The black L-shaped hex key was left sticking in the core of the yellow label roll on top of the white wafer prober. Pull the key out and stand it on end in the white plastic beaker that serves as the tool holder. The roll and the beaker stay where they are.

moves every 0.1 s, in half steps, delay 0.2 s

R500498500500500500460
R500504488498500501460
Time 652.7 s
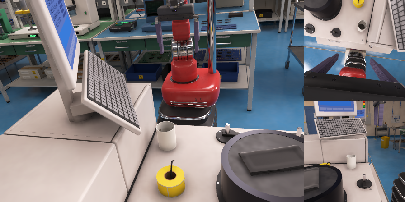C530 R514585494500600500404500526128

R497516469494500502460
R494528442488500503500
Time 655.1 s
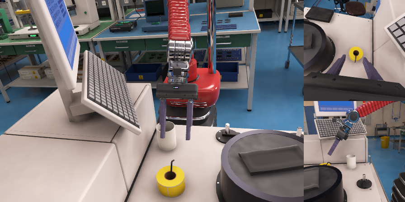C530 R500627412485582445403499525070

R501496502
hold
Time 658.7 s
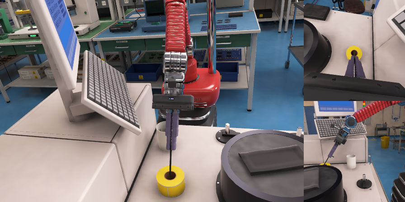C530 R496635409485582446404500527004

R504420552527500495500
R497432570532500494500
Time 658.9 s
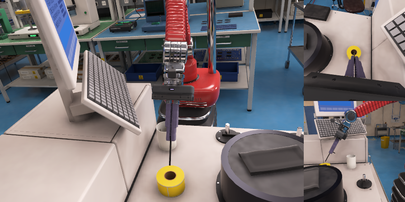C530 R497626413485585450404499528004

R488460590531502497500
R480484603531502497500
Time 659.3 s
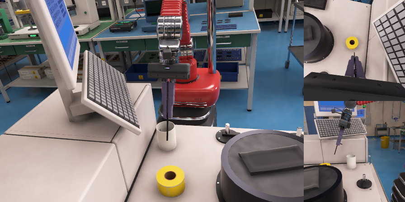C530 R496615429487594469404496527004

R486502572519500497500
R489500550513500499500
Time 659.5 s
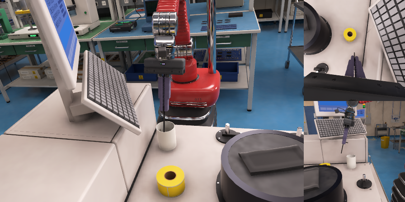C530 R494615437488596476404495527004

R494500528
hold
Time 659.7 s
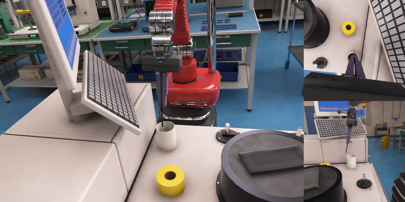C530 R493615446490598484404494527004

R498500501502500499500
R500500500
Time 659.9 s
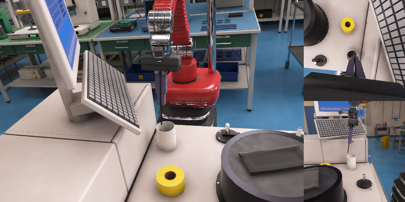C530 R492615448490598486404494527004

hold
R501500502
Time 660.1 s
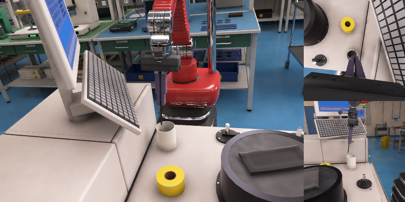C530 R492616448490599486404494527004

R503518501
R504540500
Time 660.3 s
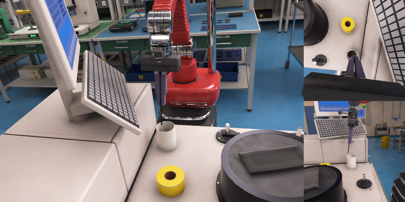C530 R492616448490599486404494527004

R503562501
R503574501
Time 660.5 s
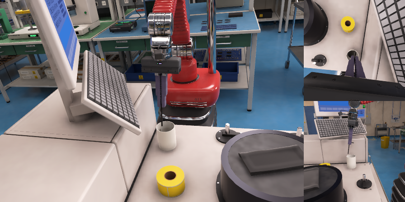C530 R492618448490599486404494527004

R501576502
R501570502
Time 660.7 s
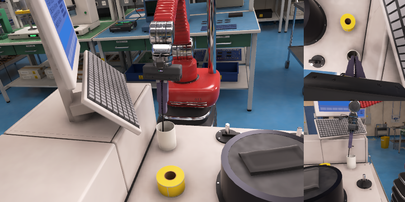C530 R493626448490599486404494527004

R501554502
R501540502
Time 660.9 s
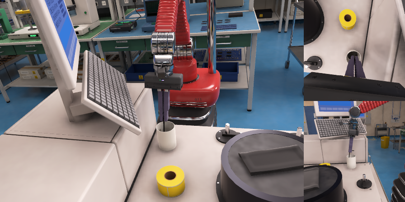C530 R493634448490599487404494527004

R501530502
R500522500
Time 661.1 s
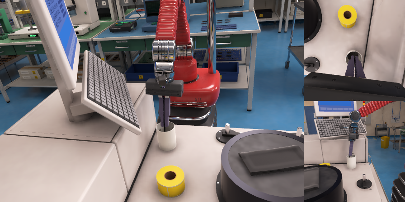C530 R493639448490599486404494527004

R500512500
hold
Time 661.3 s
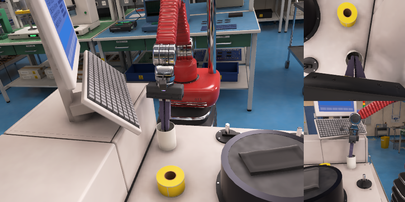C530 R493643448490599486404494527004

hold
hold
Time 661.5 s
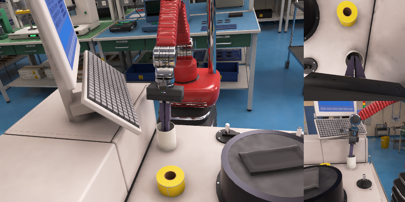C530 R493645448490599486404494527004

R501496502500500500514
hold
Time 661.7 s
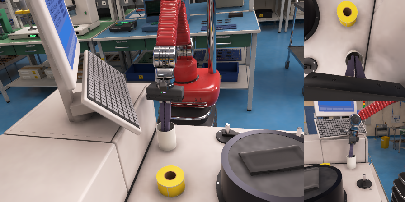C530 R493645448490599486404494527004

hold
R500498500
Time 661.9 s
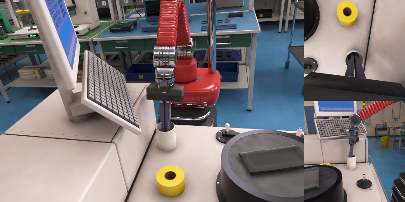C530 R493644448490599486404494527004

hold
hold
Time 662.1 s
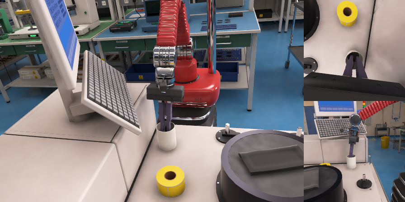C530 R493644448490599486404494527016

R499488503
R499472503
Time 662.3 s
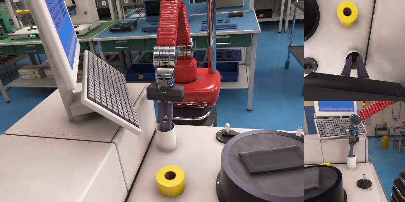C530 R493644448490599486404494527018

R500454504
R502444506
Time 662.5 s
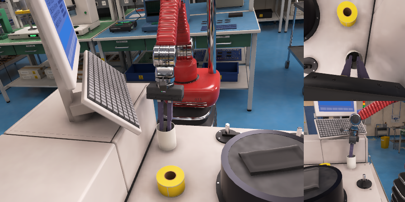C530 R493643448490599486404494527018

R502436511501500502540
R503430517501500502540
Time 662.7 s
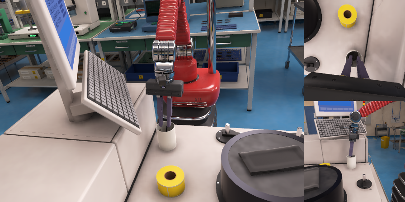C530 R493638449490599486404494527018

R507426522500500500540
R505426523500500500540
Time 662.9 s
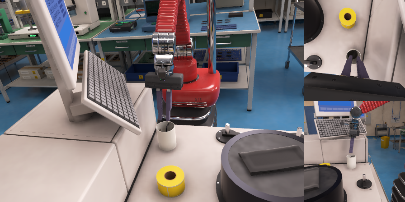C530 R493631450489598486404493527018

R504434521502500499540
R503450517502500499540
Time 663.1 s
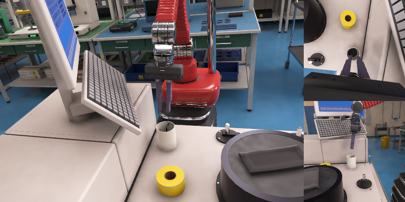C530 R494625452490598486404494527021

R502470511500502500536
R500486504
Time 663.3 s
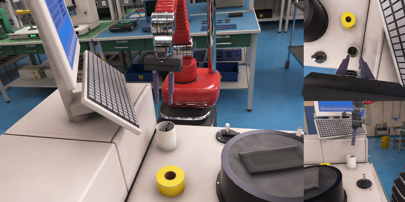C530 R494617455490599486404494527043

hold
hold
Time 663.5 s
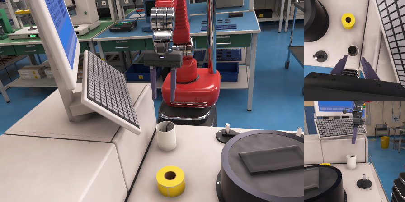C530 R494614456490598486404494527061

hold
hold
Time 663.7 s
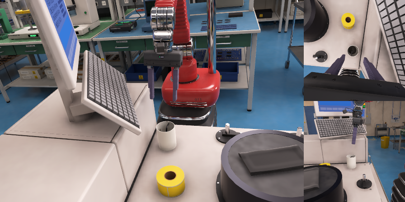C530 R494614456490599486404494527075

hold
hold
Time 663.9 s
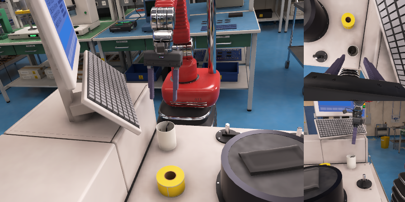C530 R494614456490599486404494527075

hold
hold
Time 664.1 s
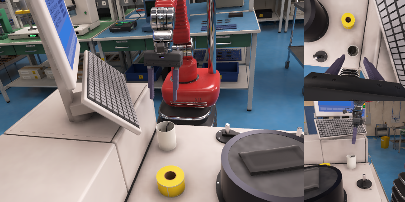C530 R494614456490599486404494527075

hold
hold
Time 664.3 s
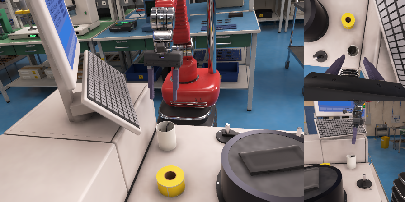C530 R494614456490599486404494527075

hold
hold
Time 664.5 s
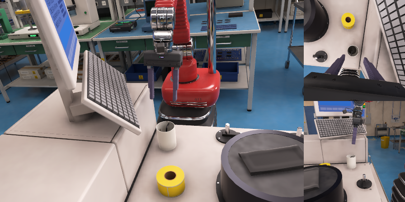C530 R494614456490599486404494527075

hold
hold
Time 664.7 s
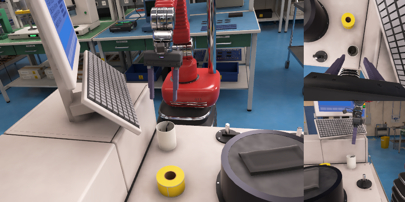C530 R494614456490599486404494527075

hold
hold
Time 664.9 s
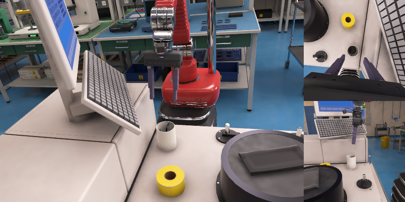C530 R494614456490599486404494527075

hold
hold
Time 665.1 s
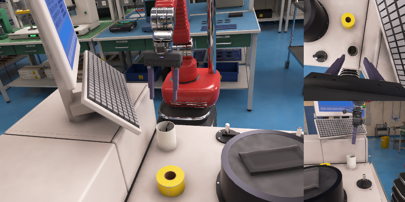C530 R494614456490599486404494527075

done
